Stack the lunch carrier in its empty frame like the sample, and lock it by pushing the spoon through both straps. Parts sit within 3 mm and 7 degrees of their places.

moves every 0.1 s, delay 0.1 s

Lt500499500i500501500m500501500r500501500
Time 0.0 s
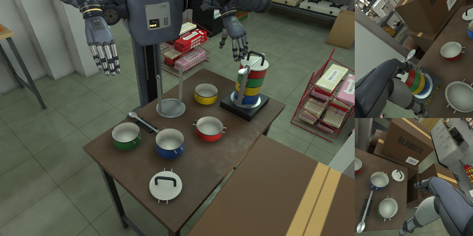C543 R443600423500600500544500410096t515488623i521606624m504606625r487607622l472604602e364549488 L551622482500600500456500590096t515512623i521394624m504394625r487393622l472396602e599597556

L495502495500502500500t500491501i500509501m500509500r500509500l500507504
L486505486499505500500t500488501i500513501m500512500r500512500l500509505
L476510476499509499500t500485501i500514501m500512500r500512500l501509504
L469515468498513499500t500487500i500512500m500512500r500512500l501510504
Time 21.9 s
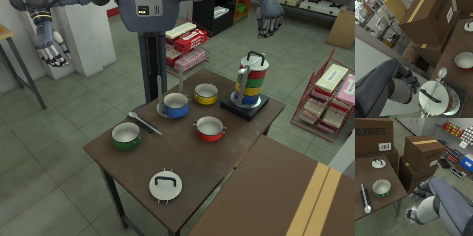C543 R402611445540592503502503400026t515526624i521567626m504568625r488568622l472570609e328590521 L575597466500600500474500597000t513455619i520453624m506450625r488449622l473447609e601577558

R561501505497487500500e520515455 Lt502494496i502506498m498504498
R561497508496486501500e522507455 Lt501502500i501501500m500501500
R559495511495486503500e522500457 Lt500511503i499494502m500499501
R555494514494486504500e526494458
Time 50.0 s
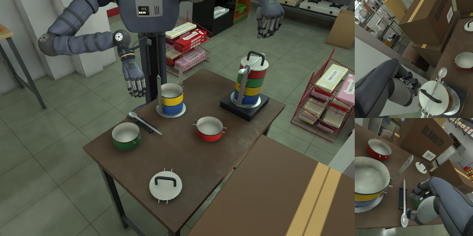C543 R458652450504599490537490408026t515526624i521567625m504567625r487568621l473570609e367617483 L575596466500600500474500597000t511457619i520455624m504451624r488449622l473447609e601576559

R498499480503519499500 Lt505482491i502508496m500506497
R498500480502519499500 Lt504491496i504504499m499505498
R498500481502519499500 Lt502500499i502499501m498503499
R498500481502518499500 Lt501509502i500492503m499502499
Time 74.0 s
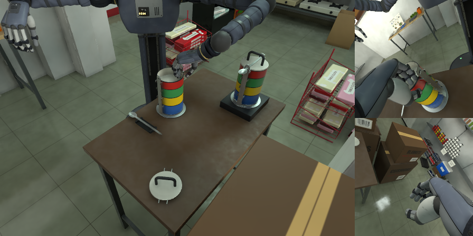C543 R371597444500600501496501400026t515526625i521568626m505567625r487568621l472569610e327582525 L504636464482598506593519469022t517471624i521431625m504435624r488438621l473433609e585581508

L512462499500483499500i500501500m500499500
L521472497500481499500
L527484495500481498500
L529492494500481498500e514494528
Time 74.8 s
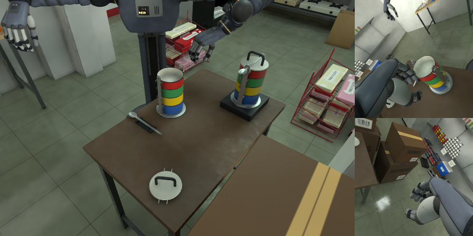C543 R371597444500600501496501400026t515526625i521568626m505567625r487568621l472569610e327582526 L522617461485599497596515522026t515474624i521432626m504433625r488432622l472430609e597573532

L527489498501480498500
L527489499501481498500
L529489499500481498500
L530490500500481498500
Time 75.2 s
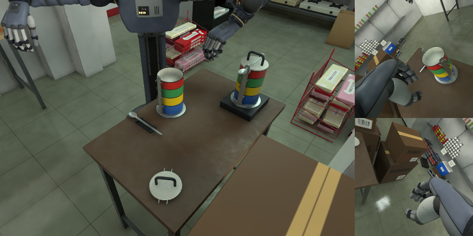C543 R371597444500600501496501400026t515526625i521568626m505567625r487568621l472569610e327582526 L534613460489599494586512549026t515474624i521432626m504433625r488432622l472430609e599574543

L529499502501482499500
L526508502501484499500
L517517502501487499500
L508520501501490499500
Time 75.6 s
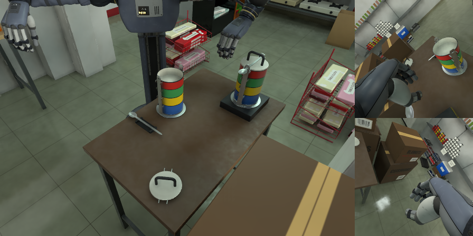C543 R371597444500600501496501400026t515526625i521568626m505567625r487568621l472569610e327582526 L546613461492599493571511569026t515474624i521432626m504433625r488432622l472430609e601577551

L502514500500494499500
hold
L499500500500500500500
hold
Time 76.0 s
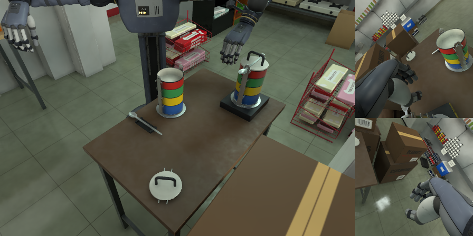C543 R371597444500600501496501400026t515526625i521568626m505567625r487568621l472569610e327582526 L547618461494600492566510574026t515474624i521432626m504433625r488432622l472430609e601578553

L500500500 B500500499
B500500490
B500500477
B500500470
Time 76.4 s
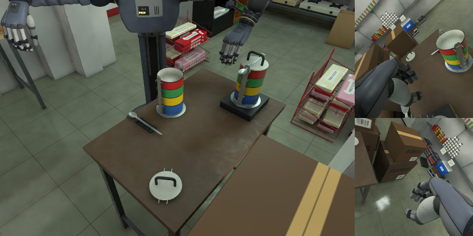C543 R368597446500600501493501400026t515526625i521568626m505567625r487568621l472569610e325582529 L544618458493600493568510572026t515474624i521432626m504433625r488432622l472430609e600578548

R498500501 B500500476
hold
R502500500 B500500498
B500500500
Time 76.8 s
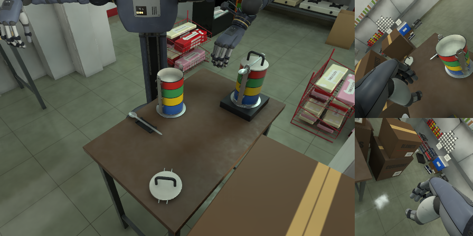C543 R362597451500600500489500401026t515526625i521568626m505567625r487568621l472569610e324582536 L538618455493600493572510569026t515474624i521432626m504433625r488432622l472430609e599578542

B500500497
R499500500 B500500494
R498500500 B500500492
B500500491
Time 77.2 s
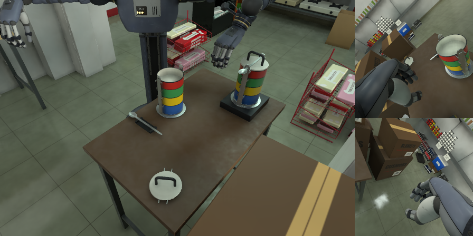C543 R361597452500600501487501401026t515526625i521568626m505567625r487568621l472569610e323582538 L537618454493600493573510568026t515474624i521432626m504433625r488432622l472430609e599578540

B500500490
L501500500 B500500488
B500500487
B500500486
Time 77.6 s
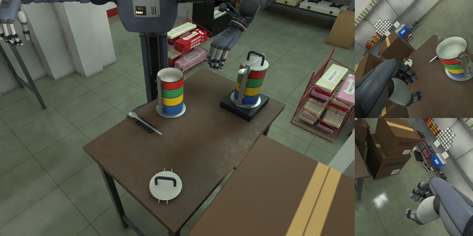C543 R357597456500600501484501401026t515526625i521568626m505567625r487568621l472569610e322582542 L533618451493600493575510566026t515474624i521432626m504433625r488432622l472430609e598578536

B500500485
B500500484
B500500484
B500500483
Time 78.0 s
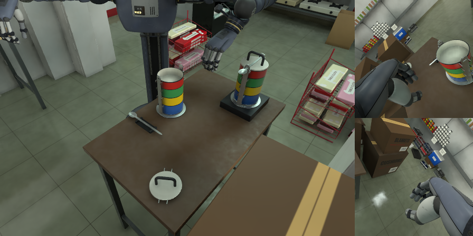C543 R352597460500600501480501402026t515526625i521568626m505567625r487568621l472569610e321582549 L528618448492600494578510562026t515474624i521432626m504433625r488432622l472430609e596578529

B500500482
B500500482
B500500482
B500500482
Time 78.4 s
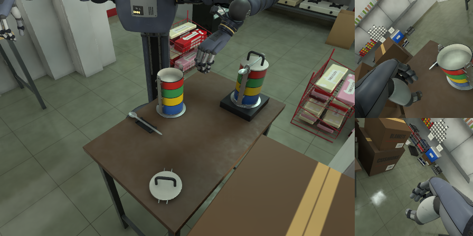C543 R346597466500600501474501403026t515526625i521568626m505567625r487568621l472569610e320582556 L521618445492600494581510558026t515474624i521432626m504433625r488432622l472430609e594578522

B500500482
B500500483
B500500483
B500500483
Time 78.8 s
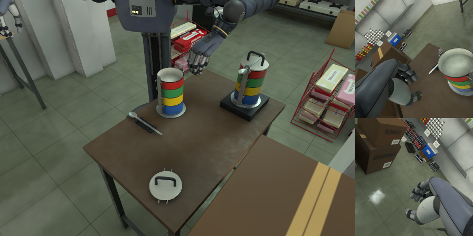C543 R341597472500600501469501405026t515526625i521568626m505567625r487568621l472569610e320582563 L515618442492600495584510554026t515474624i521432626m504433625r488432622l472430609e591578515

B500500483
B500500484
B500500485
B500500486
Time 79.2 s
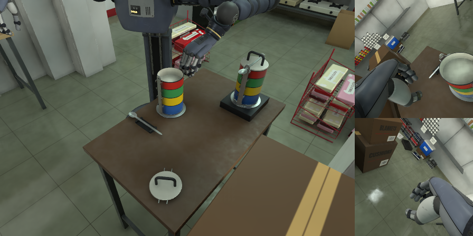C543 R336597478500600501465501406026t515526625i521568626m505567625r487568621l472569610e320582570 L508618439492600495586510550026t515474624i521432626m504433625r488432622l472430609e589578509

B500500487
B500500489
B500500490
B500500491
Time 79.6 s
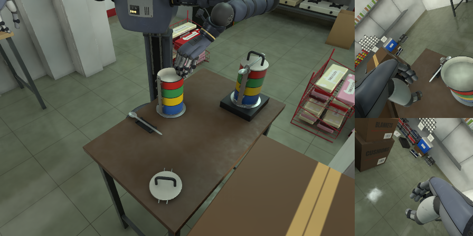C543 R333597483500600501462501408026t515526625i521568626m505567625r487568621l472569610e320582575 L504618438491600495588510547026t515474624i521432626m504433625r488432622l472430609e586578505

B500500492
B500500494
B500500496
B500500497
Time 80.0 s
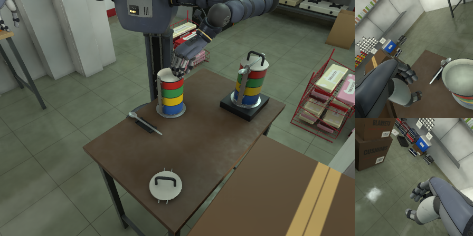C543 R332597485500600501460501408026t515526625i521568626m505567625r487568621l472569610e320582578 L501618437491600496589510545026t515474624i521432626m504433625r488432622l472430609e585578502

hold
hold
hold
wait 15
L500491500
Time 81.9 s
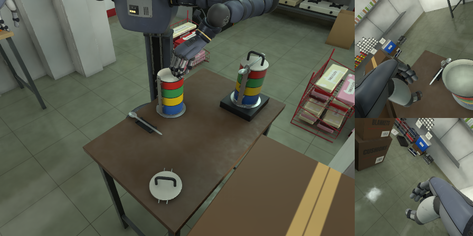C543 R331597485500600501460501408026t515526625i521568626m505567625r487568621l472569610e320582578 L501618437491600496589510545026t515474624i521432626m504433625r488432622l472430609e585578502

L500482500
L499475500
L499472500
L500475500
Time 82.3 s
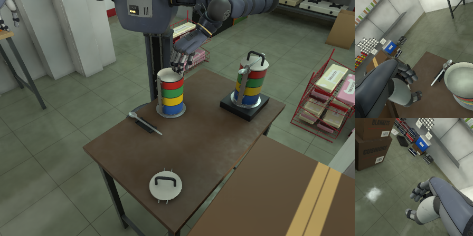C543 R331597486500600501460501408026t515526625i521568626m505567625r487568621l472569610e320582578 L501610437491600495589510545026t515474624i521432626m504433625r488432622l472430609e584576501

L501481500
L501489500
hold
hold
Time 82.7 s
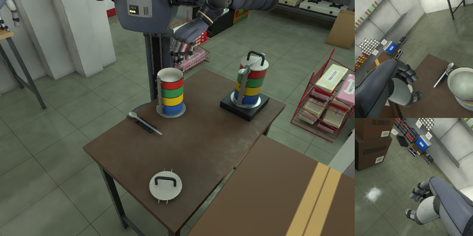C543 R331597486500600501460501408026t515526625i521568626m505567625r487568621l472569610e320582578 L501603437491600496589510545026t515474624i521432626m504433625r488432622l472430609e584575500

hold
B500500502
B500500509
B500500518
B500500529
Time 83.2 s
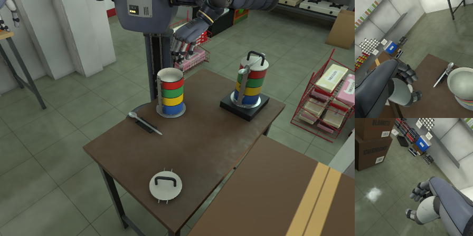C543 R332597484500600501461501408026t515526625i521568626m505567625r487568621l472569610e320582575 L503603437491600495588510546026t515474624i521432626m504433625r488432622l472430609e586575503

R502500499 B500500538
L502500500 B500500547
B500500554
L501500501 B500500561
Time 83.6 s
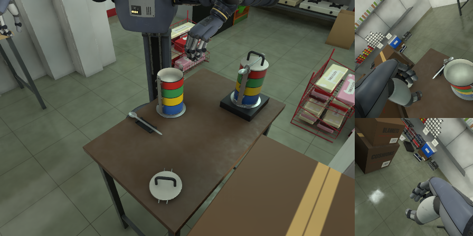C543 R344597469500600501472501404026t515526625i521568626m505567625r487568621l472569610e320582556 L519603443492600494582510556026t515474624i521432626m504433625r488432622l472430609e593575521

R501499500 B500500567
R501499499 B500500573
B500500577
L501500500 B500500580
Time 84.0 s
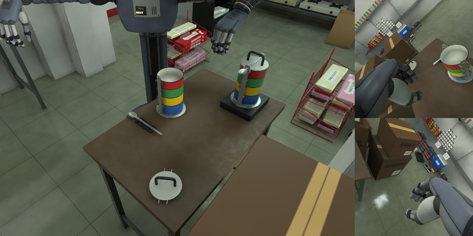C543 R367597447500600501492501400026t515526625i521568626m505567625r487568621l472569610e326582526 L543603458493600493569510572026t515474624i521432626m504433625r488432622l472430609e601575550

B500500582
B500500583
L500500501 B500500583
B500500581
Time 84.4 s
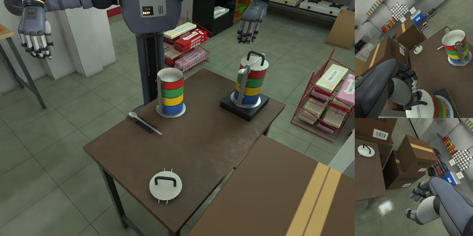C543 R399597428500600501517501401026t515526625i521568626m505567625r487568621l472569610e341582495 L568603481495600491550510586026t515474624i521432626m504433625r488432622l472430609e601575584

B500500579
B500500575
B500500570
B500500563
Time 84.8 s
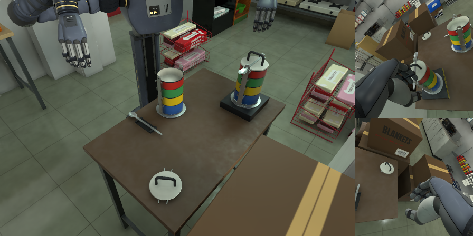C543 R433597418500600501539501408026t515526625i521568626m505567625r487568621l472569610e361582470 L585604508497600491529510595026t515474624i521432626m504433625r488432622l472430609e594575615

B500500557
R499500500 L499500499 B500500549
B500500541
R498500500 B500500532
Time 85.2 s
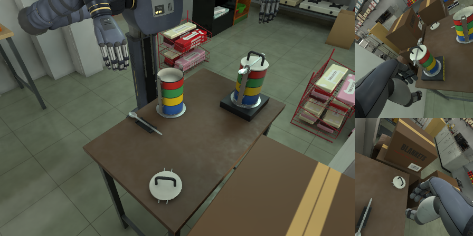C543 R458596415499600500553501415026t515526625i521568626m505567625r487568621l472569610e377582456 L593604529499600490513510599026t515474624i521432626m504433625r488432622l472430609e586575635

L499499499 B500500523
B500500513
R499500500
L500500499
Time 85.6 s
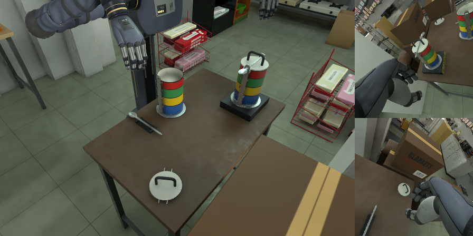C543 R467596415499600500558501419026t515526625i521568626m505567625r487568621l472569610e381582452 L595603536499600490507510599026t515474624i521432626m504433625r488432622l472430609e583575640

hold
hold
R500500500 L500500500
hold
hold
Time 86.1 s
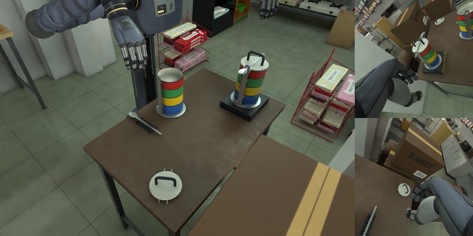C543 R467597415500600500558501419026t515526625i521568626m505567625r487568621l472569610e381582453 L595603536499600490507510599026t515474624i521432626m504433625r488432622l472430609e583575640

R504509492500501500500t500497500i500503500m499503500r500503500l500503500
R508518483500503500500
R512528474500505500500
R513534468500508500500m500501500
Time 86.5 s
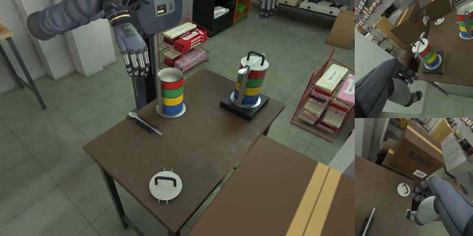C543 R469601411499600501556501417031t515524625i521570626m504570625r487570621l472572610e383583452 L595603536499600490507510599026t515474624i521432626m504433625r488432622l472430609e583575640

R513538466500510500500
R513538466499510500500
R513538467499511500500
R513539467499512500500
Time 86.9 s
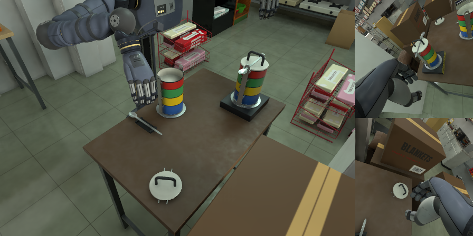C543 R475619395499600501542501409032t515523625i521571626m504570625r487571621l472572610e392591446 L595603536499600490507510599026t515474624i521432626m504433625r488432622l472430609e583575640

R513539467499512499500
R512539467499512499500
R511539467499512500500
R511540468499512500500
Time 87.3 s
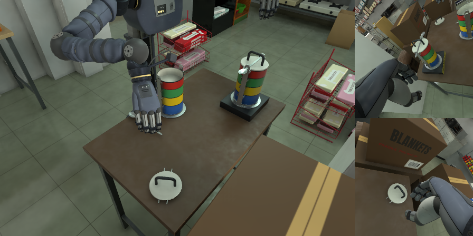C543 R480636381500600501526501403032t515523625i521571626m504570625r487571621l472572610e403599442 L595603536499600490507510599026t515474624i521432626m504433625r488432622l472430609e583575640

R512540468499511500500e531516494
R512540468499510500500e533513494
R512539468499509500500e536515496
R511538471499508500500e537516498
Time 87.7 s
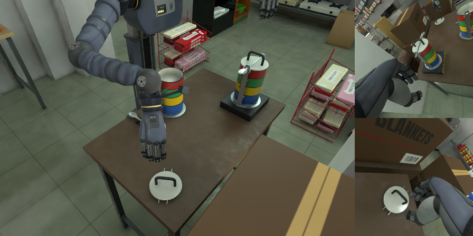C543 R485653367500600501511501401032t515523625i521571626m504570625r487571621l472572610e418606440 L595604536499600490507510599026t515474624i521432626m504433625r488432622l472430609e583575640

R508532476499506500500e532511499
R506523482
R503511490
hold
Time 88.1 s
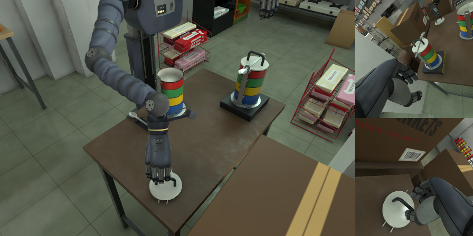C543 R488664360500600500506500400032t515523625i521571626m504570625r487571621l472572610e428609440 L595604536499600490507510599026t515474624i521432626m504433625r488432622l472430609e583575640

hold
hold
R500508500
R501516501500501499500
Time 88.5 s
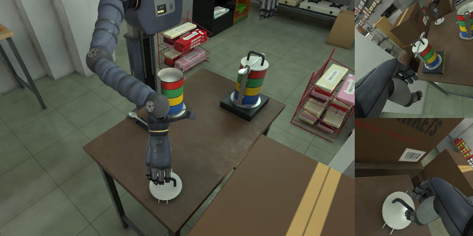C543 R488665359500600500506500400032t515523625i521571626m504570625r487571621l472572610e428610440 L595603536499600490507510599026t515474624i521432626m504433625r488432622l472430609e583575640

R501521501
R500519500
R500512500
R500504500
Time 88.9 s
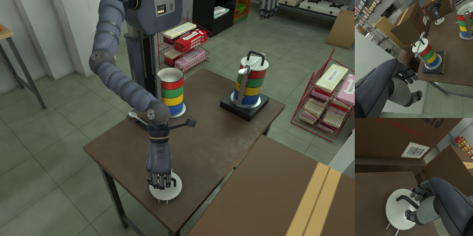C543 R488672360501600500505500400032t515523625i521571626m504570625r487571621l472572610e430613441 L595603536499600490507510599026t515474624i521432626m504433625r488432622l472430609e583575640

hold
hold
Rt500505500i500495500m500495500r500496500l500496500
Rt500506500i500494500l500495500
Ri500494500m500495500r500496500l500495500
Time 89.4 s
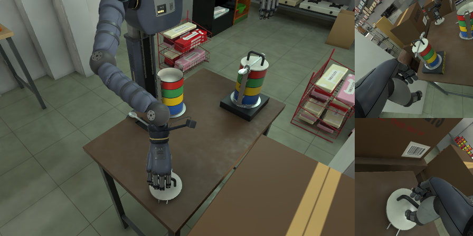C543 R488672360501600500505500400027t515526625i521568626m504568625r487569621l472570610e430613441 L595603536499600490507510599026t515474624i521432626m504433625r488432622l472430609e583575640

Rt500505500i500494500m500495500r500496500l500494500
Rt500504500i500494500m500495500r500496500l500494500
Rt500504500i500494500m500494500r500496500l500494500
Rt499505500i500495500m500494500r500496500l500495500
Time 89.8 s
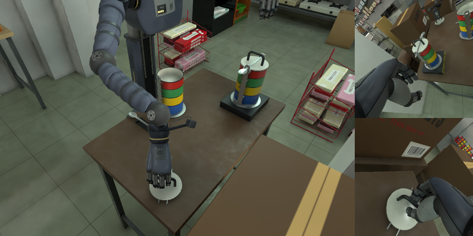C543 R488672360501600500505500400014t516532625i521560626m504561626r487564621l472563610e430613441 L595603536499600490507510599026t515474624i521432626m504433625r488432622l472430609e583575640

Rt499505500r500496500
Rt500504499i500496499m500498499r500495500
Rt500502500i500499500
R500497500500499500500
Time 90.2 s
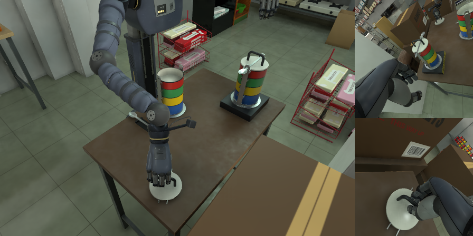C543 R488672360501600500505500400004t515537624i521556626m504556625r487558621l472559610e430613441 L595603536499600490507510599026t515474624i521432626m504433625r488432622l472430609e583575640

R500485501500498500500
R500471503500496500500m500500501
R501461512500490500500i501500499
R501458522501484500500
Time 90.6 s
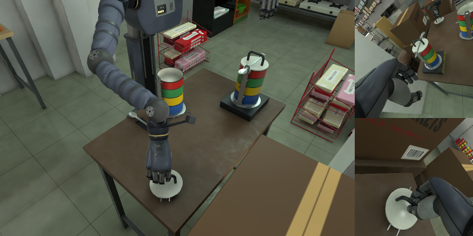C543 R488664361500600500510500400005t515536625i521557626m504557625r487557621l472559610e425610440 L595604536499600490507510599026t515474624i521432626m504433625r488432622l472430609e583575640

R500463530501481500500t500502499
R501469533500481500500
R501475534500481500500
R501478534501481500500i499498500e474486503
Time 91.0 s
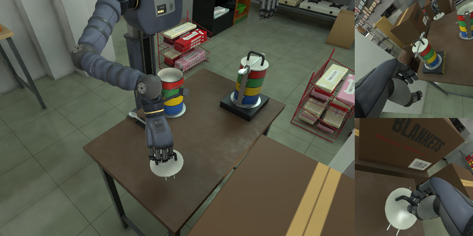C543 R489651371500600500533500405005t515537624i522557625m504557626r487557621l472559610e414606441 L595603536499600490507510599026t515474624i521432626m504433625r488432622l472430609e583575640

R501480533501480500500
R501480532501480500500t501502500
R500482531501481500500
R500482530501481500500
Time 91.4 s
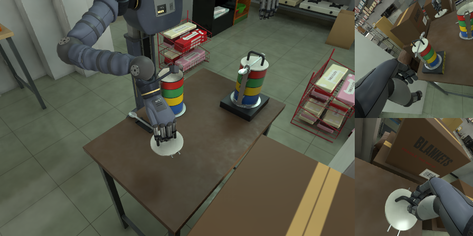C543 R489641387500600500561500420005t515537625i521557626m504557626r487557621l472559610e402600443 L595603536499600490507510599026t515474624i521432626m504433625r488432622l472430609e583575640

R500482529501481500500i500498499
R501482528500481500500
R501482527500480500500
R500482527501480499500t500503499
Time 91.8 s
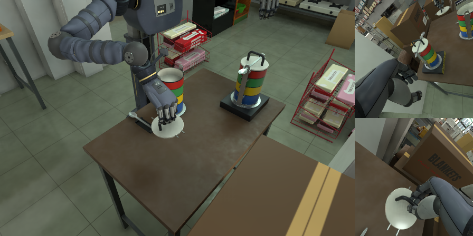C543 R489634399499600500580500440004t515537625i521556625m504557626r487557621l472559610e396596445 L595603536499600490507510599026t515474624i521432626m504433625r488432622l472430609e583575640

R500482527501481499500
R500482527500481500500
R500481526500481500500
R500482526501481500500
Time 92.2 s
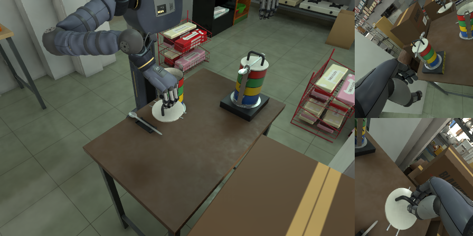C543 R489626411500600500594500466004t515537625i521556625m504557626r487557621l472559610e393593446 L595603536499600490507510599026t515474624i521432626m504433625r488432622l472430609e583575640

R500482526501481500500m500499499
R500481525500481500500
R500481526500481500500
R501481526501481501500
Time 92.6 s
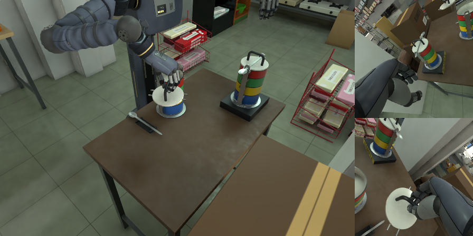C543 R489618421500600499600500493004t515537624i521556625m504556625r487557621l472559610e393592446 L595603536499600490507510599026t515474624i521432626m504433625r488432622l472430609e583575640

R501480526501481501500t500503499
R500480527500481500500i501498500
R500480527500481500500m501499500
R500480528501481500500e509496495
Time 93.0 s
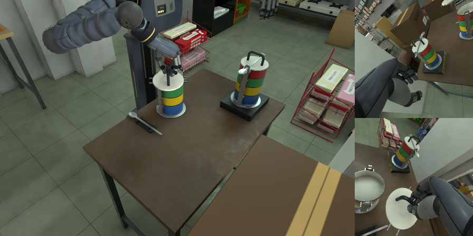C543 R489610433500600499598500522004t515537624i522557626m504556625r487557621l472559610e396592444 L595604536499600490507510599026t515474624i521432626m504433625r488432622l472430609e583575640

R501479529501481500500m501499499
R501480530500481500500i499498499m500499499
R501482532500481500500
R500484534500482500500
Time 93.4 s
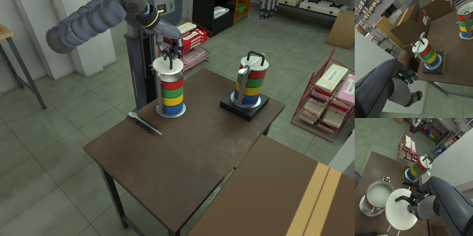C543 R489601445500600499588500548004t515537624i521556626m505556625r487557621l472559610e402590441 L595603536499600490507510599026t515474624i521432626m504433625r488432622l472430609e583575640

R500493535500482500500
R500505533501483501500
R501522525501483501500
R501535516501484500500m499499500
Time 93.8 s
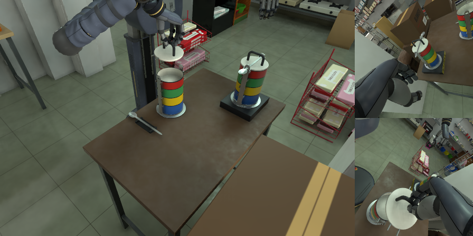C543 R489601460500600499572501569004t515537624i521556625m504556625r487557621l472559610e407593440 L595603536499600490507510599026t515474624i521432626m504433625r488432622l472430609e583575640

R500534508500487500500
R499525503500491500500
R500513501
R500505500
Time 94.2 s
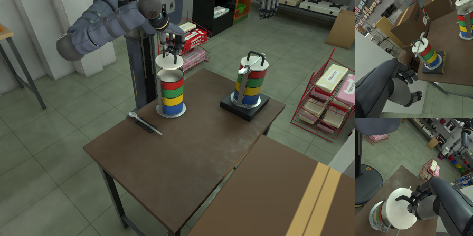C543 R489613463500600500559501581004t515537624i521556625m503556625r487557621l472559610e406597441 L595603536499600490507510599026t515474624i521432626m504433625r488432622l472430609e583575640

Ri499499499
Rm501499500
hold
R500499500
